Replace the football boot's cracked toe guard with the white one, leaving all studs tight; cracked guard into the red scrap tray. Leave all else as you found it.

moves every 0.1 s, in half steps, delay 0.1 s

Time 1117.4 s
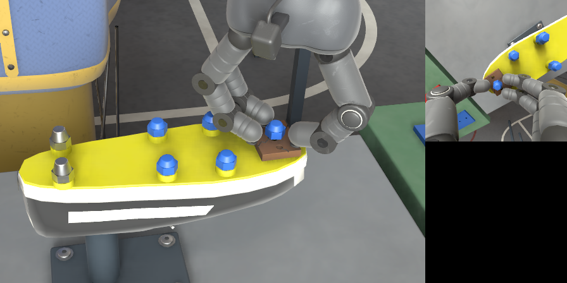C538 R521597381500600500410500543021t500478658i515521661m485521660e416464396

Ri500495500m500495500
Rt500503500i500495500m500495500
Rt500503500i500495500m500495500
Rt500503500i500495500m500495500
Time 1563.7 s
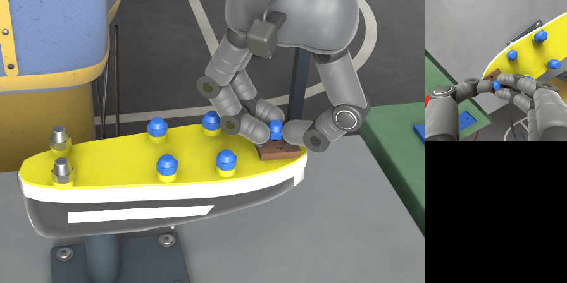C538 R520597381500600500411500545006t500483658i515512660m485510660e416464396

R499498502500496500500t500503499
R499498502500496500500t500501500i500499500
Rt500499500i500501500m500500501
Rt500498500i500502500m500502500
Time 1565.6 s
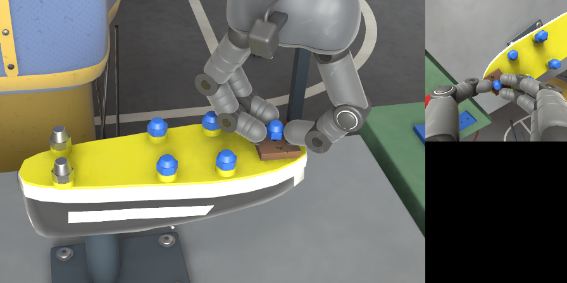C538 R521597381500600500411500545011t500483658i515515660m485516660e416464396

Rt500503500i500495500m500495500
Rt500498500i500495500m500495500
Ri500495500m500500499
R499498502497498500500t500501499i500499499m500499499
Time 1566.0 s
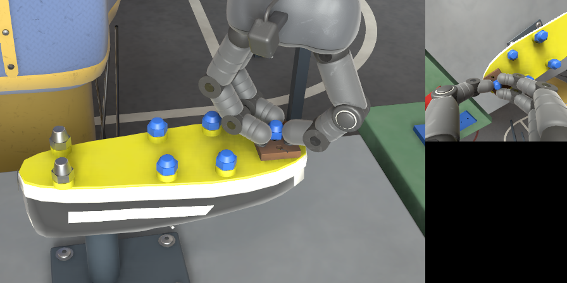C538 R520597381500600500411500545006t500483659i515511661m485511661e416464396

R502498501498496499500t500505498i500498498m500498498
R502498501500496500500t500506497i500497497m500496498
R500498500500496500500t500502499i500498499m500498499
Rt500498501i500500501m500500501
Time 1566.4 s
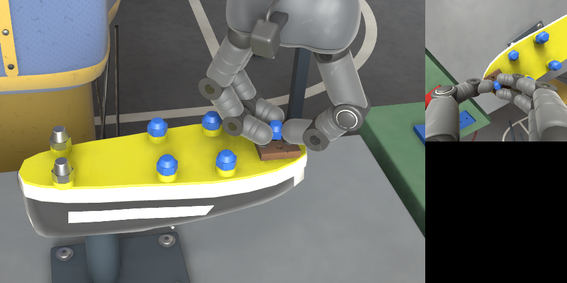C538 R521597381500600500410500543004t500485658i515511660m485511660e416464396

Rt500496501i500501501m500502500
R500498503t500495500i500503500m500504500
Rt500495500i500504500m500505500
Rt500494500i500510500m500509500
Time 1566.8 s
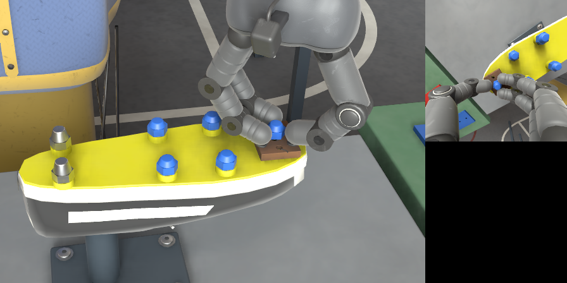C538 R521597381500600499410501543012t500480658i515513661m485514660e416463396

Rt500498500i500510499
Ri500506499m500504500
hold
Ri500499500
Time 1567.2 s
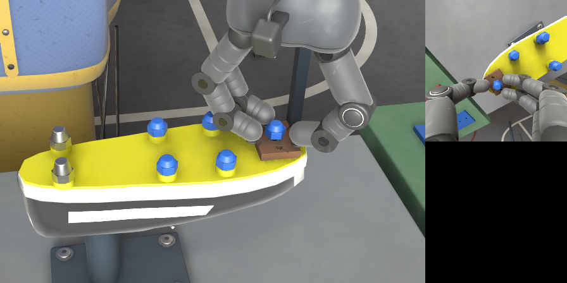C538 R521597381500600499410501543021t500477658i515521660m485521660e416463397

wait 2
R499498502500504500500
R499498502500506500500t500505500i500495500m500495500
hold
Ri500495500m500495500
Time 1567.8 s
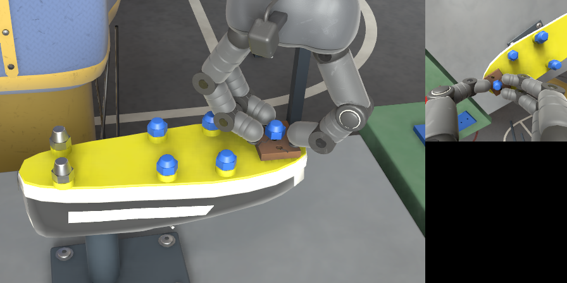C538 R520597381500600500411501545014t500481658i515517660m485517660e416464396

Rt500503500i500495500m500495500
Rt500503500i500495500m500495500
Rt500503500i500495500m500495500
Rt500499500i500495500m500495500
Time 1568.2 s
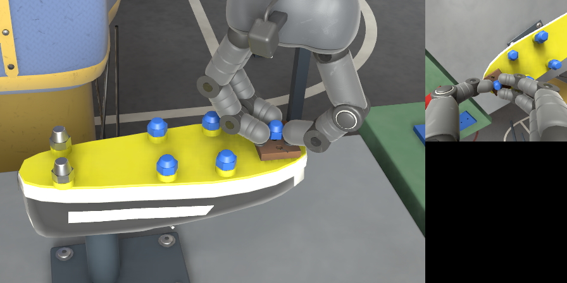C538 R521597381500600500411501545006t500484659i515512660m485512661e416464396

Ri500500499m500494500
R499498502500498500500t500501499i500499499m500499499
R502498501500496500500t500504498i500499499m500499498
Rt500506497i500497498m500498497
R500498500500498500500t500502499i500498499m500498499
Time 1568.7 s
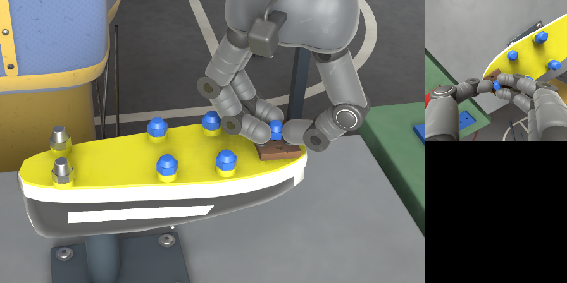C538 R521597381500600500410500543005t500484658i515511660m485511660e416464396

R499498502500498500500t500498501i500500501m500499501
Rt500496501i500502500m500501501
Rt500495500i500503500m500502500
Rt500495500i500505500m500504500
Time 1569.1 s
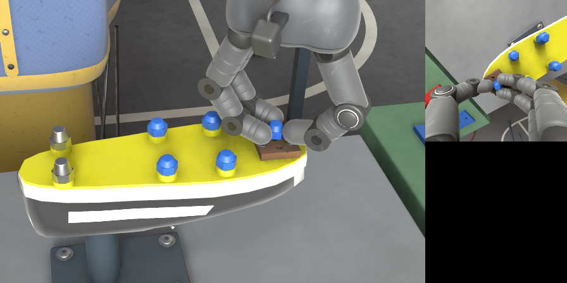C538 R521597381500600500410500543006t500483658i515512660m485511661e416463396

Rt500494500i500508500m500511500
Rt500498500m500511499
Rm500509499
Rm500503499
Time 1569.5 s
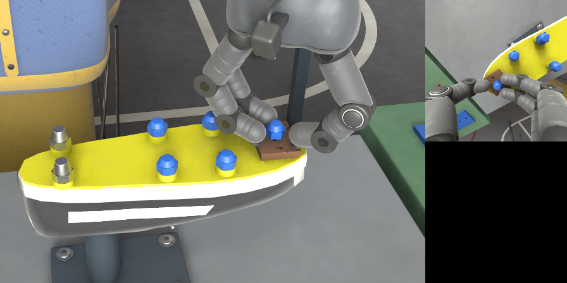C538 R521597381500600500410500543020t500477658i515519660m485520661e416464396

Rm500499500
Rm500497500
R500496503500502500500
R500496503500504500500
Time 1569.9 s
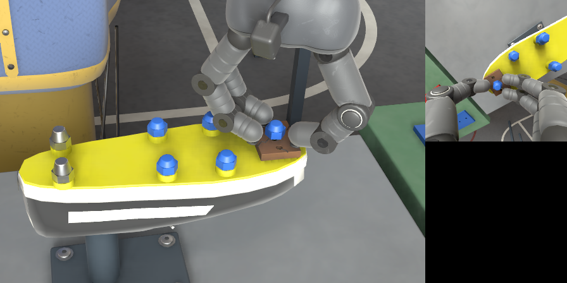C538 R520597381500600500410500543021t500478658i515520660m485521660e416464396

R500498503500504500500t500505500i500495500m500495500
R500498503500504500500
Ri500495500m500495500
Rt500503500i500495500m500495500
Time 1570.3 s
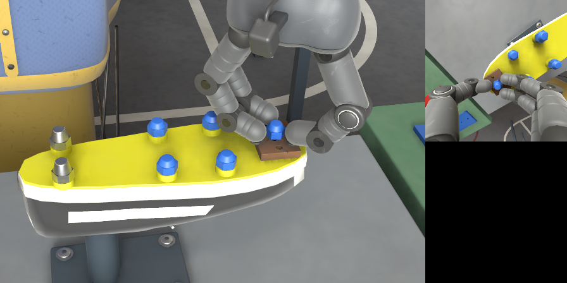C538 R521597381500600500411500546012t500482658i515516660m485516660e416464396

Rt500503500i500495500m500495500
Rt500503500i500495500m500495500
Rt500504500i500495500m500495500
Rt500499500i500495500m500501500
R499500502500498500500t500500499i500499499m500499499
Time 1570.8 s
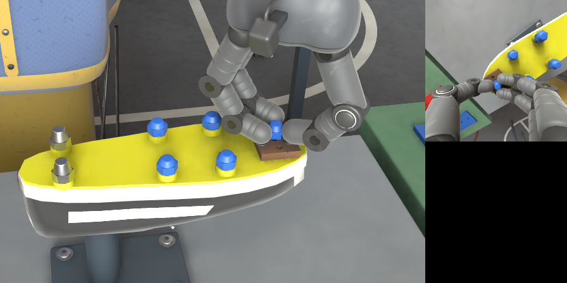C538 R521597381500600500411500546004t500484659i515511661m485511661e416464396

R499500502500496500500t500502498i500498498m500498498
R500498503500494500500t500504498
R500498503t500502500i500499500m500499500
Rt500499501i500500501m500501501
